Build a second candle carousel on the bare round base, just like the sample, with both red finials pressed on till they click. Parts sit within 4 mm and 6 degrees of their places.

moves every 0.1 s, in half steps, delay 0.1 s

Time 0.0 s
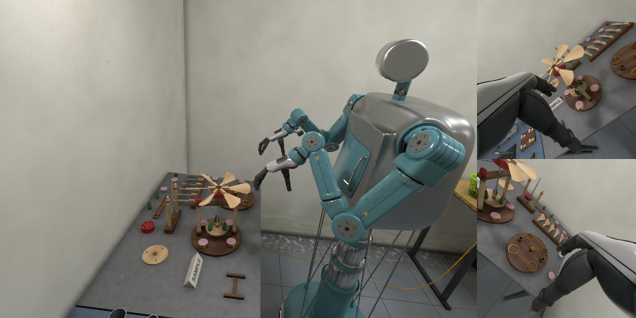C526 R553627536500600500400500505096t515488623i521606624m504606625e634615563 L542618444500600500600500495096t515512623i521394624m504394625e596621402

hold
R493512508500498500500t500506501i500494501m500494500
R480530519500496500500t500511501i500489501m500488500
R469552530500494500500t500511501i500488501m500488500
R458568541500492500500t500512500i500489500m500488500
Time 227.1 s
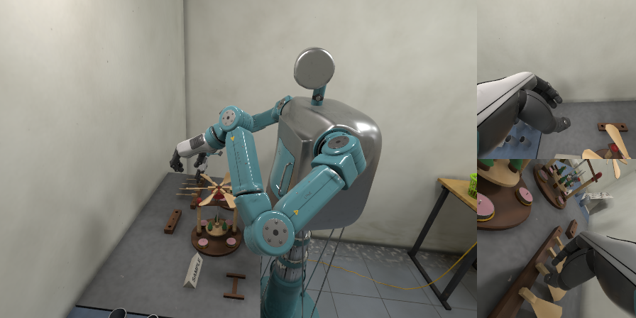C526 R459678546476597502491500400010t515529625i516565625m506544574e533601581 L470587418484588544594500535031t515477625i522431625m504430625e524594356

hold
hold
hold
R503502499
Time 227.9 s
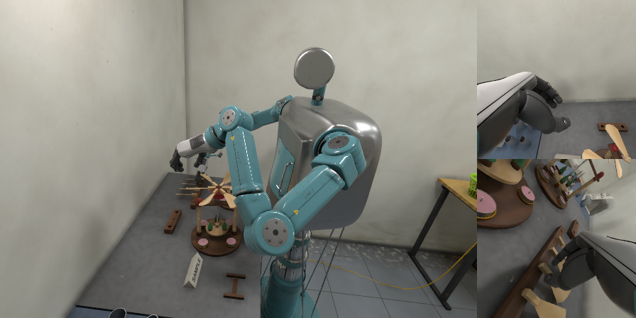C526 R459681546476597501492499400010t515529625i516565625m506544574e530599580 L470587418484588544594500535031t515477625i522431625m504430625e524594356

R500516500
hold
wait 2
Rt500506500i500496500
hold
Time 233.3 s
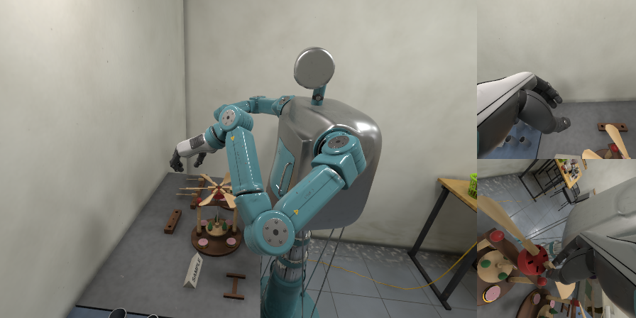C526 R509628520490595470598505482000t515537625i516558626m507544567e533579590 L470587418484588544594500535031t515477625i522431625m504430625e525594356

hold
hold
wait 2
Rt500503499i500497499
Rt499500500i500499500
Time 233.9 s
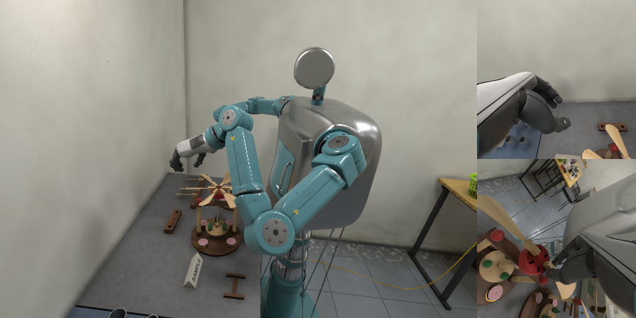C526 R509629520489595472598505481000t515537625i516559626m507544567e533580589 L470587418484588544594500535031t515477625i522431625m504430625e525594356

Rt500499500i500501500
Rt500498500i500502500
Rt501498500i500502500
Rt501497500i500503500
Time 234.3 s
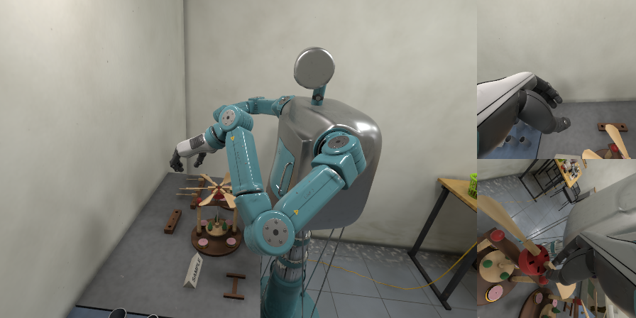C526 R509629520489595472598505481002t515536625i516560626m507544567e533580589 L470587418484588544594500535031t515477625i522431625m504430625e525594356

Rt500494500i499504500m500500502
Rt500496499i499502499m500501503
Rm500501504
Ri500499500
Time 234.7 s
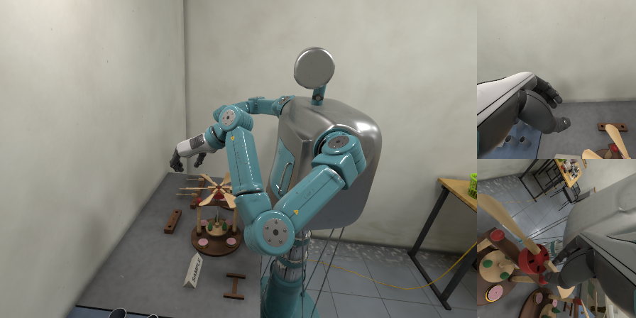C526 R509629520489595472598505481008t515531625i515563625m507544569e533580589 L470587418484588544594500535031t515477625i522431625m504430625e525594356

Rm499500502
Rm499500502
hold
Rm500500502
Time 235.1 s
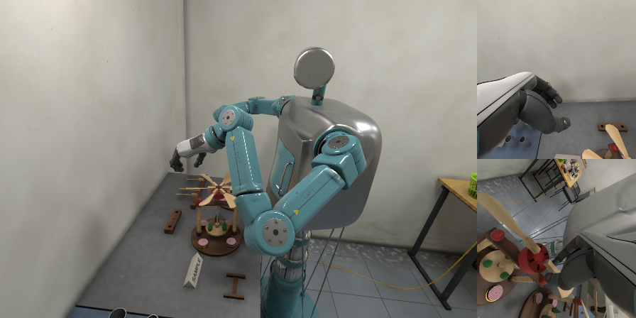C526 R509629520489595472598505481008t515531624i516563626m506545572e533580589 L470587418484588544594500535031t515477625i522431625m504430625e525594356

hold
R500492500500502500500t500498500i500502499m500499501
R500474500501506498500m500499501
R496462500502516497500
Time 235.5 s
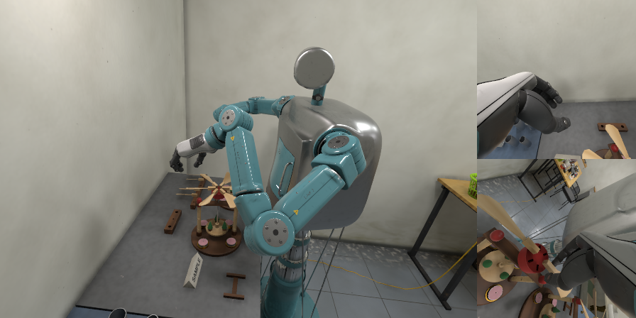C526 R509627520489595472598505480009t515530624i516563625m506544574e533579589 L470587418484588544594500535031t515477625i522431625m504430625e525594356

R488462500506530494500
R477474500508542493500
R462494501507546492500
R445520503508546491500
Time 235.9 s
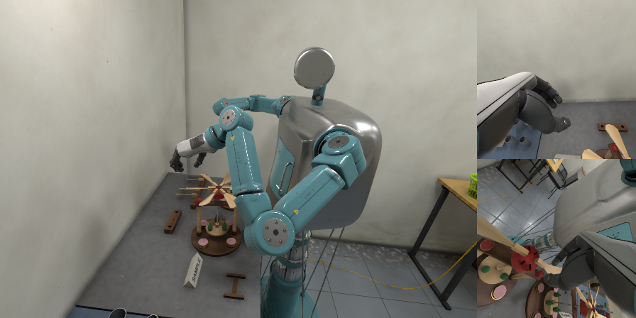C526 R505621521487597479590503457010t515529624i516564625m506544574e533577590 L470587418484588544594500535031t515477625i522431625m504430625e525594356

R431544504508546491500
R425560506508544491500e477522484
R425570506508544491500
R427574502509542492500
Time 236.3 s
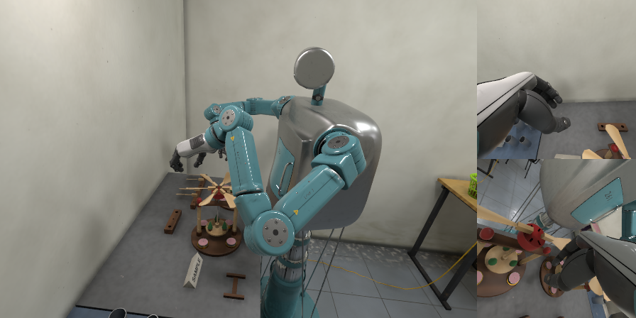C526 R491631522490599489571499430010t515529624i516564625m506544574e530581588 L470587418484588544594500535031t515477625i522431625m504430625e525594356

R431578500509542489500
R435582497511544485500
R438586495512544484500
R440588491510546483500
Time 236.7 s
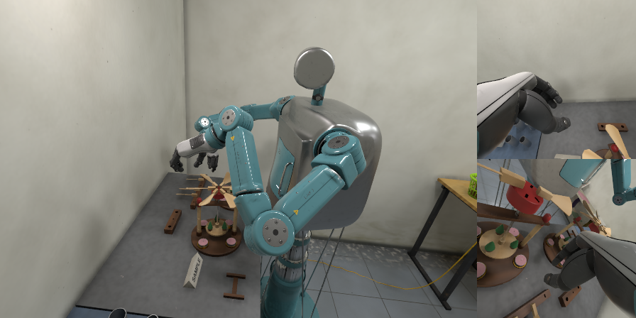C526 R477648522499600498545499411010t515529624i516564625m506544574e523589581 L470587418484588544594500535031t515477625i522431625m504430625e524594356

R442590492507546479500
R441588494506544478500
R438584495505544480500
R442576497503540483500
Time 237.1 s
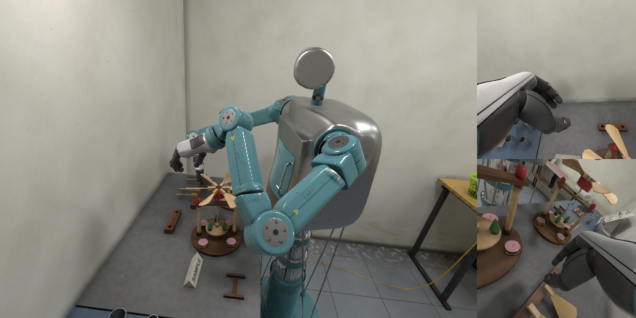C526 R465666521515599501513499401010t515529624i516564625m506544574e515598569 L470587418484588544594500535031t515477625i522431625m504430625e524594356

R451562497503534488500
R466542499502522492500
hold
R496504500
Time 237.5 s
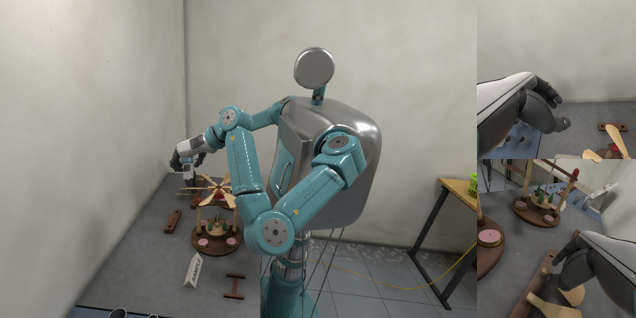C526 R456678520525597498492500400010t515529624i516564625m506544574e507604553 L470587417484588544594500535031t515477625i522431625m504430625e524594356

R498500499
hold
R498506499
R497518498499500502500
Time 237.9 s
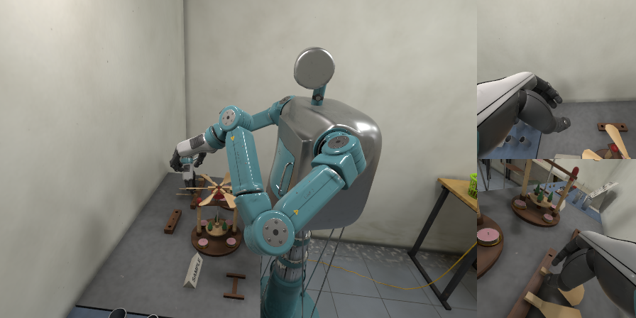C526 R456678520524597498492500400010t515529624i516564625m506544574e507604553 L470587418484588544594500535031t515477625i522431625m504430625e525594356

R497524498
R498526499
R500520500
R500510500
